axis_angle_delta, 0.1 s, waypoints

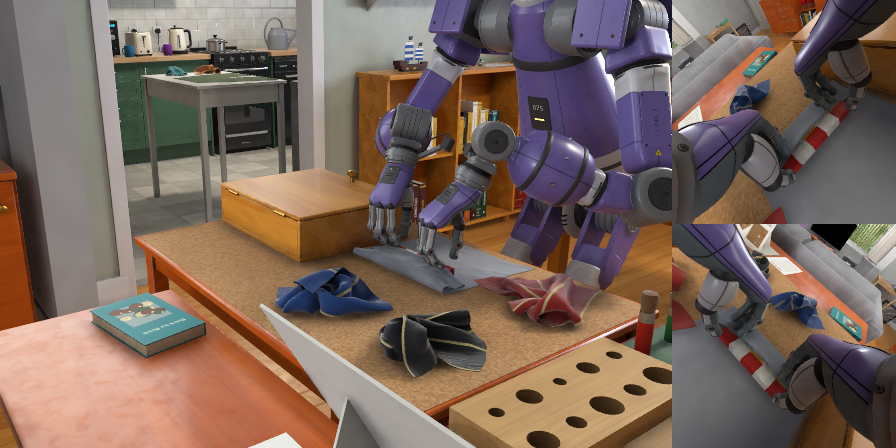R 389 -33 825, -17 0 -98, 94 30 -17, 21, tips 15 29 125, 21 65 125, 4 65 125, -13 65 121. L 388 92 822, -18 0 -98, -94 29 17, 21, tips 15 -29 124, 21 -65 125, 4 -65 125, -13 -65 121. Base. Camera 1189 924 1239, -54 -79 -30, -83 56 -1

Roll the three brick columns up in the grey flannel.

right position: 1.1 0.1 0.4; rotation: 0.27 -0.96 -0.04 0.2; gripper: 2.1; thumb: 0.0 0.0 -0.1; index: 0.0 0.0 0.0; middle: 0.0 0.0 0.0
left position: 1.1 0.0 0.5; rotation: -0.10 -0.99 0.06 0.5; gripper: 2.1; thumb: 0.0 0.0 0.0; index: 0.0 0.0 0.0; middle: 0.0 0.0 -0.1; ring: 0.0 0.1 0.0
base: 0.0 0.0 0.0
